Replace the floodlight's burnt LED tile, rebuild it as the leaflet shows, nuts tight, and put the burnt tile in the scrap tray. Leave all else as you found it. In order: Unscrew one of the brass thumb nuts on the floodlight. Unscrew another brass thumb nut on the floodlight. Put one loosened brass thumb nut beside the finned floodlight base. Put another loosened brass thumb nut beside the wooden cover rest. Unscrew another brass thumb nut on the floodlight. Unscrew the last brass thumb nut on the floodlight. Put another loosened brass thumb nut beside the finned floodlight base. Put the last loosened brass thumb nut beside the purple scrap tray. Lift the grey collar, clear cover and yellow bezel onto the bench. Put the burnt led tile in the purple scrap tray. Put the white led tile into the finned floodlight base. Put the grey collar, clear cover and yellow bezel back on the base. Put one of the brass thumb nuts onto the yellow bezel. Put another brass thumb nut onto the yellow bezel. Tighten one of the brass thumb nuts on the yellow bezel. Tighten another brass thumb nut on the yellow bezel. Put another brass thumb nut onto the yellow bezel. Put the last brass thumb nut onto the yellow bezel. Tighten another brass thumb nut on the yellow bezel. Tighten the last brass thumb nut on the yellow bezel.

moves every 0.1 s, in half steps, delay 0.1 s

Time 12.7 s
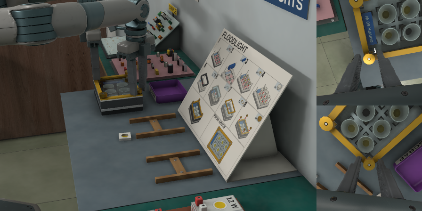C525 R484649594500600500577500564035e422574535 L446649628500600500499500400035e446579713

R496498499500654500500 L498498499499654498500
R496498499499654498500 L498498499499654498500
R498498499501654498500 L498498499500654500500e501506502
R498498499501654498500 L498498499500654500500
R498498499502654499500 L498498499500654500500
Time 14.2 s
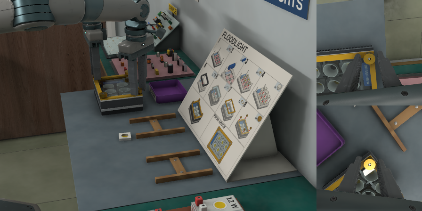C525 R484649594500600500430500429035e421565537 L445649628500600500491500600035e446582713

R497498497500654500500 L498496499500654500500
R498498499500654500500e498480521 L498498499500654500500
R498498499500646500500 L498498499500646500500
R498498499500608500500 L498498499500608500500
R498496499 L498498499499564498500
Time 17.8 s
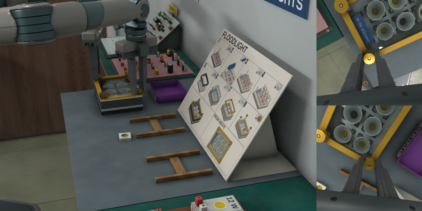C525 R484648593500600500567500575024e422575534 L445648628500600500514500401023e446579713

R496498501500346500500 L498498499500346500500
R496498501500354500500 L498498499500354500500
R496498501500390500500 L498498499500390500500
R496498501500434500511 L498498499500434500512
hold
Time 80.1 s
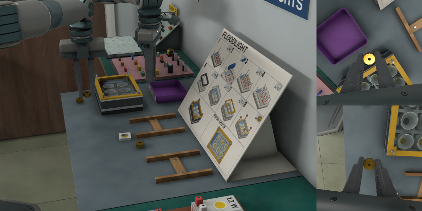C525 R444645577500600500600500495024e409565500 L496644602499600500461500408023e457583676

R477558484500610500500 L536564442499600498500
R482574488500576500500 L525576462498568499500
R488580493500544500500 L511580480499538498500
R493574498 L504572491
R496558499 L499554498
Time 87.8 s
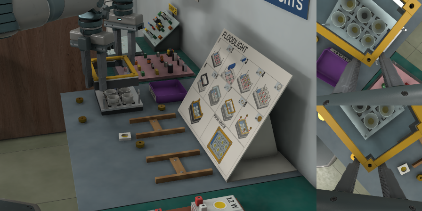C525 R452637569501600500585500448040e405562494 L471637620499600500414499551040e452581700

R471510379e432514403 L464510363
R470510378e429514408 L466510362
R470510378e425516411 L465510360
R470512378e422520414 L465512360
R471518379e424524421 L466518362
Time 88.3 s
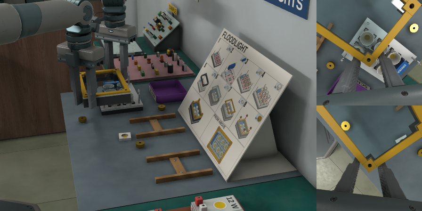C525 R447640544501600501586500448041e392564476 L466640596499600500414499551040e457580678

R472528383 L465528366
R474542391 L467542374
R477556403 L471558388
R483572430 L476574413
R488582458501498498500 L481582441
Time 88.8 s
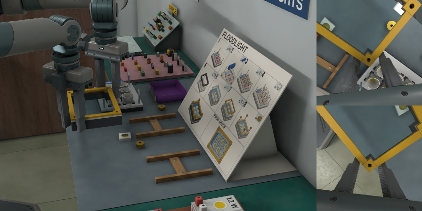C525 R442647521501600501586500448041e378571464 L461648573499600500414499551040e457585657

R495580483 L488580466
R498568499 L493568481
R500552506 L493552490
R500536508e510518506 L493536491
hold
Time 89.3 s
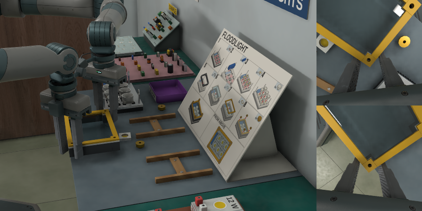C525 R441662516501600500586500448041e377579462 L460662568499600500414499551040e457593653

hold
R501498510
hold
hold
R500498506 L498498499
R499498502 L499498502
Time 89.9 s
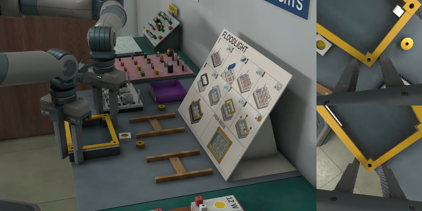C525 R441664516501600500586499448041e377578462 L460664568499600500414500551040e457594653

R498498501
R498498501502498499514 L499498502498498501514
hold
hold
hold
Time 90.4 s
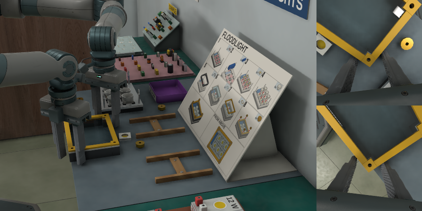C525 R441664516501600502586500449055e377579461 L460664568499600499414500551054e457594654

R499494502 L499494502
R499480502 L499480502
R499462502 L499460504
R499442504 L503438510
R500430515 L510424520499494498500
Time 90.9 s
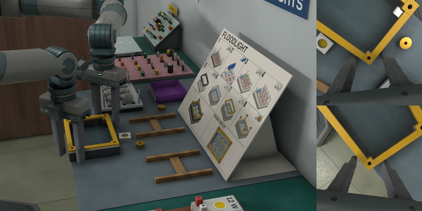C525 R441660516501600502586500449055e376577461 L460659568499600499414500551054e457592654

R505432542 L528424548500484500500
R513442575 L549430580500472500500
R522456610498500501500e575470560 L568440610500464500500
R529468633e593470580 L579448628500458500500
R530474647 L584460637502456499500
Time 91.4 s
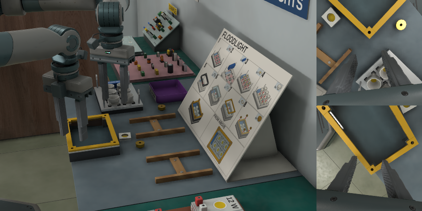C525 R444649530501600501586500449055e385571469 L469647583500600498407500536054e458585668

R531478649 L586470638502454499500
R530478652500502500500 L587480640502454499500
R532478651 L588486639502452499500
R530480654 L589490641502452499500
R532482653500500500500 L589492641502454499500
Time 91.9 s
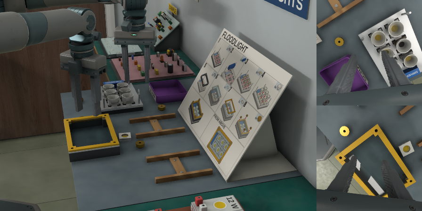C525 R450646558501600500586500448055e402567488 L486643609500600499400500506054e455583689

R530484654e577490628 L586492638502456499500e477494575
R530486652500500500500 L580494629502458499482
R529490648 L565494607502464499500
R527496644 L547496580501474498500
R525510628 L528496548501484498500
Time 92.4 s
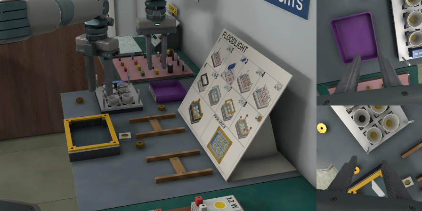C525 R456643588500600500586500448055e415566513 L500642632500600499402499479036e451582702

R522522610500500500488
R515528585
R511528563
R507518540 L498498499500500500500
R503510520501500498500
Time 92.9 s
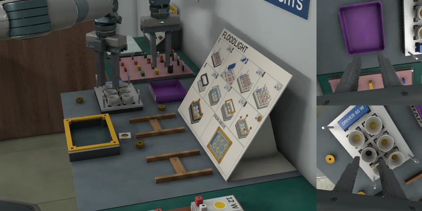C525 R460648604499600499586500448043e421569530 L502642636500600500403500476036e451582703

hold
R498500501
hold
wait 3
R498512499
R498526499
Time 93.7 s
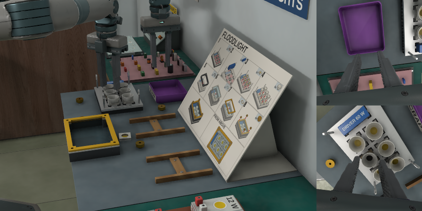C525 R460649606500600500586500448043e421570530 L502642636500600500403500476036e451582703

R498534499
R498532499
R498520499
R498510499
L498496499
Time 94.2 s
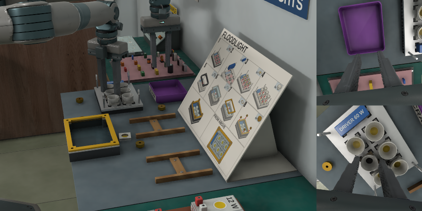C525 R460654605500600500586500448043e422573530 L502642636500600500403500476036e451582703

hold
R498498499500500500491
hold
R498498499
hold
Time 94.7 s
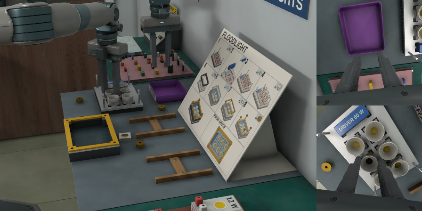C525 R460655605500600500586500448037e422573531 L502642635500600500403500476036e451582703

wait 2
R498480499
R497460497
R498436492
R495424481 L495498497
R491428446 L483500490
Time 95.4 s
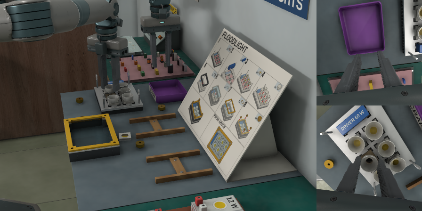C525 R460647605500600500586500448037e421569530 L502642635500600500403500476036e451582703

R488444406e472462421 L467502478
R486462369e461474388 L441506458
R484478347 L417510440
R484488336 L394512426
R481492335 L382516419
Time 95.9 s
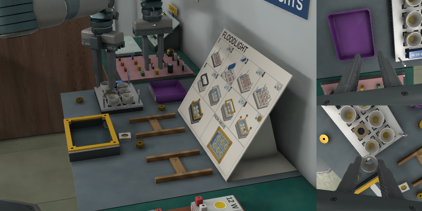C525 R458640582501600500586500448037e414564510 L492644628501600500403501476036e451583702

R483494334 L375516414
R483494334 L372516413
R483496333 L375516416e516508446
R480496331 L383514422e516502444
R480496331 L403512436
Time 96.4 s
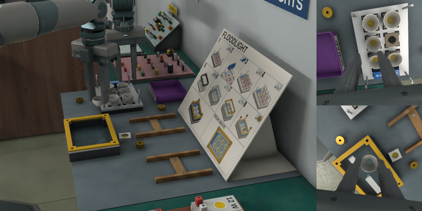C525 R456639550500600500586500448037e400565486 L469647611501600500403501476036e453584695

R483494333e419508408 L429508453
R483494334e419508417 L455504471
R483494334e418510423
R482494339e423512432
R484494347e430512443
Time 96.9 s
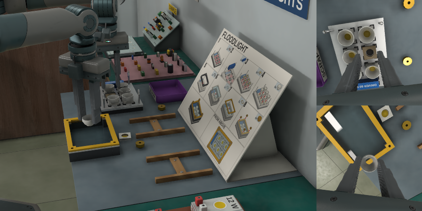C525 R453639518500600500586500448037e384567469 L460648605501600500403500476036e455584690

R486494375
R490496405
R493496444
hold
hold
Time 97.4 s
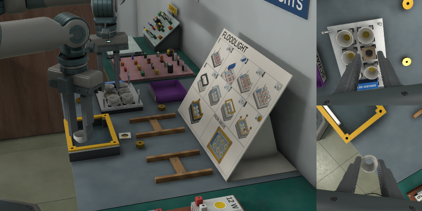C525 R452638500500600500586500448037e375568462 L460648605500600500403500476036e455585690

hold
hold
R498498501
hold
R499498502 L499498502
R499498504 L499500504
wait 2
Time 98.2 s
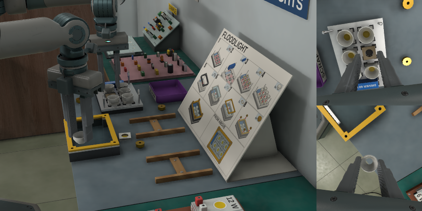C525 R452638500500600500586500448037e375568462 L460648605500600500403500476036e455585690

L499498502
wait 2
L498510501
L496522501
L496536501
L496542501
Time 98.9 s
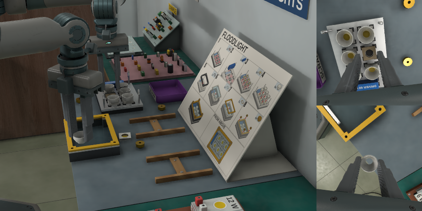C525 R452638500500600500586500448037e375568462 L460651605500600500403500476036e455586690

L499540502
L499532502
L499522502
hold
hold
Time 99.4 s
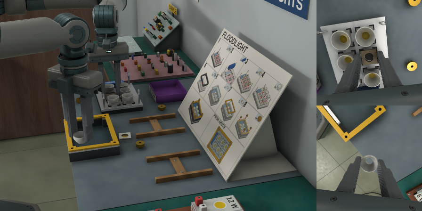C525 R452638500500600500586500448037e375568462 L460657605500600500403500476036e454590690

hold
L498498501500500500489
hold
hold
hold
hold
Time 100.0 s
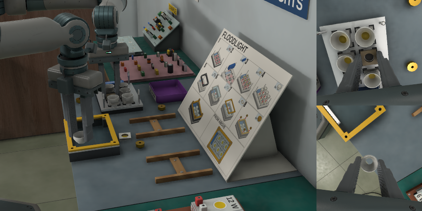C525 R452638500500600500586500448037e375568462 L460657605500600500403500476033e455590690

L498498501500500500504
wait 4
L499480502
L499460502
L501434502
L505422505
L529432515
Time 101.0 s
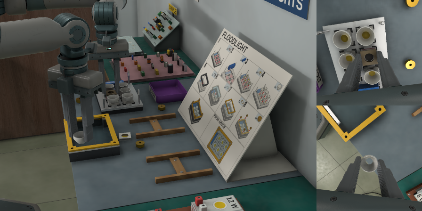C525 R452638500500600500586500448037e375568462 L460652605500600500403500476033e455586690

L559452527
L593480545
L621500556
L640516563
L647524565
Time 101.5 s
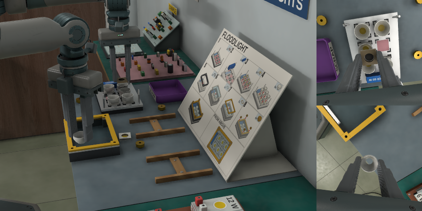C525 R452638500500600500586500448037e375568462 L474645612499600500403499476033e453584695

L644526564
L636526562
L612524552
L584518541
L551512525
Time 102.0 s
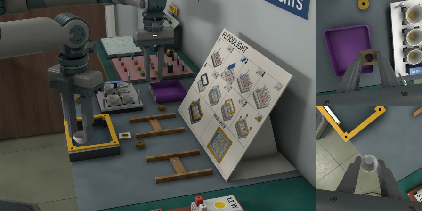C525 R452638500500600500586500448037e375568462 L500650623499600500403499476033e454587694

hold
hold
hold
hold
L499512498
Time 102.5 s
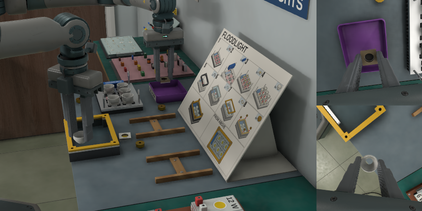C525 R452638500500600500586500448037e375568462 L505651625500600500403500476033e454587694

L499526498
L499546498
L500556500e500524494
L498552501
L498538501
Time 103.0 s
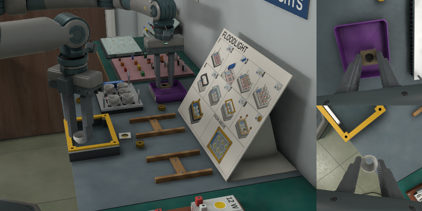C525 R452638500500600500586500448037e375568462 L505659625500600500403500476033e454590693

L498522501
L498512501499500498511
hold
hold
hold
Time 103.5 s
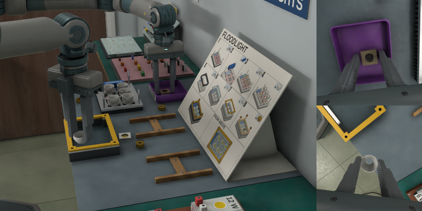C525 R452638500500600500586500448037e375568462 L505662625501600500403501476044e454592694

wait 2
L496480501
L495464497500498500500
L491444482500490500500
L482436459500478500500
L469436426500460500500
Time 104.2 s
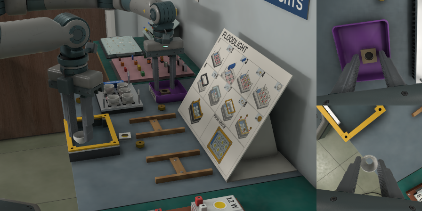C525 R452638500500600500586500448037e375568462 L505658624501600500404500474044e454589693

L457440398500444500500
L449446375500434500500
L447448367500428500500
L443456362500426500500
L443466360498424501500
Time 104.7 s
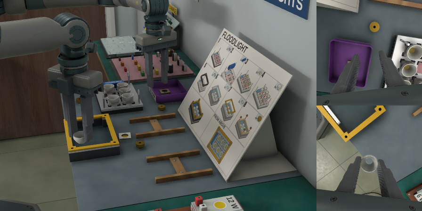C525 R452638500500600500586500448037e375568462 L497647603501600500420501440044e457584677

L440484359498424501500
L442500358498424501500
L442516358500424500500
L442524358500424500500
L442528358500424500500
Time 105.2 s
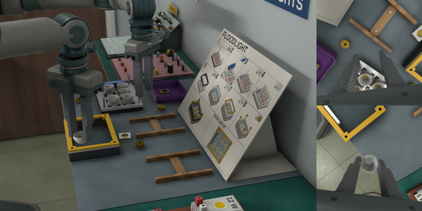C525 R452638500500600500586500448037e375568462 L487645576500600500459500409044e457583653

L443530360498424501500
L446532372498430499500
L452536387498438499500
L465540420499456498500
L478542452
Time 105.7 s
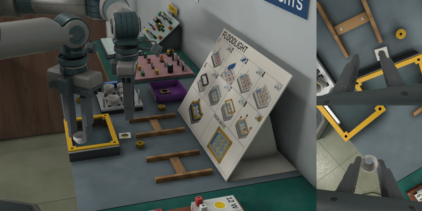C525 R452638500500600500586500448037e375568462 L477652551500600500504500400044e452587631

L488532480500488500500
hold
hold
hold
hold
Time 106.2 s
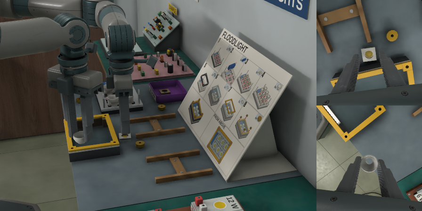C525 R452638500500600500586500448037e375568462 L475657546500600500512500401044e451589628

hold
L497512503
L497528503
L495536505
L497534505
L497522503
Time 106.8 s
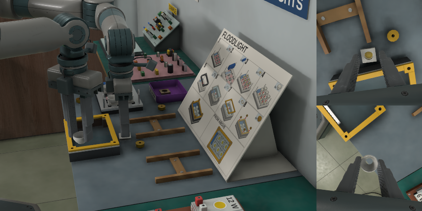C525 R452638500500600500586500448037e375568462 L475661546500600500512500401044e451592628

hold
L499504502
L499500502
L499498502498500499482
L499498502
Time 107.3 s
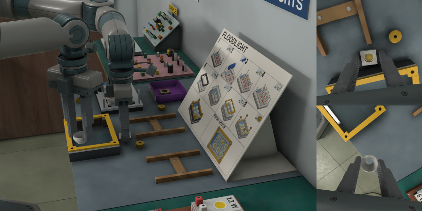C525 R452638500500600500586500448037e375568462 L475663546500600500512500401044e451593628

hold
L499498502500500500500
hold
hold
hold
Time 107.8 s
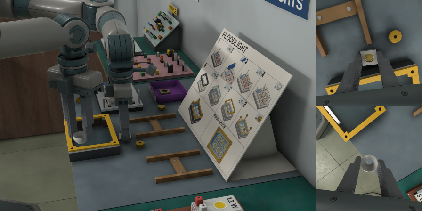C525 R452638500500600500586500448037e375568462 L475664546500600500512500401033e451593629

L499480502
L497462505500502500500
L495434514500508500500
L492418529500520500500
L483422565500544500500
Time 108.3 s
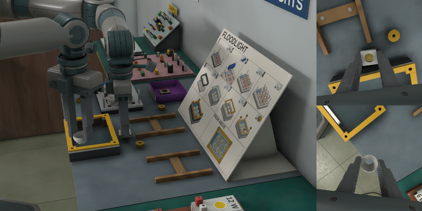C525 R452638500500600500586500448037e375568462 L475658547500600500510500401033e452589630

L476434600500568500500
L467448629501586502500
L465456645501596502500
L461460650501602502500
L461464652502604501500
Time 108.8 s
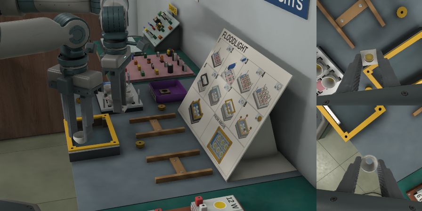C525 R452638500500600500586500448037e375568462 L470646566501600499464500407033e457584654

L460474654502606501500
L460486654502606501500
L462504646502600501500e490506638
L466520632502592501500
L474530601501570502500
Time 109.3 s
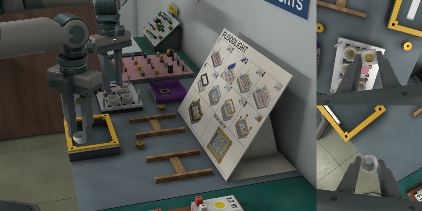C525 R452638500500600500586500448037e375568462 L463643594501600499413501450033e456583682

L482534569501548502500
L488526539501526502500
hold
hold
hold
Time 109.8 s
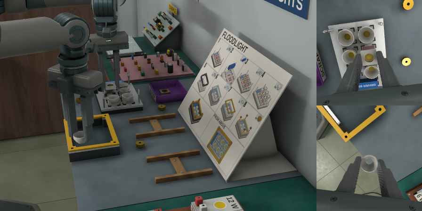C525 R452638500500600500586500448037e375568462 L460648605500600500403500475033e455586690

L498498501
hold
L498500501
L498508501
L498520501
L498530501
L498536501
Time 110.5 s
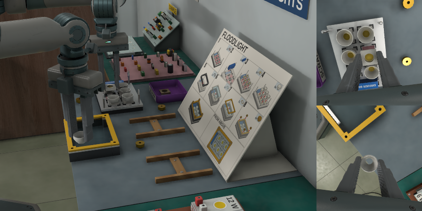C525 R452638500500600500586500448037e375568462 L460650605500600500403500476033e455588690

L498536501
L499532502
L499526502
L499520502
hold
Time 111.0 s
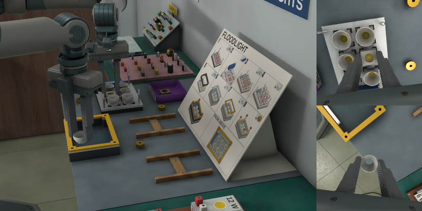C525 R452638500500600500586500448037e375568462 L460656605500600500403500476033e454591690

L498506501
hold
hold
R499498519 L498500501500500500510
R501498541 L498498501500500500503
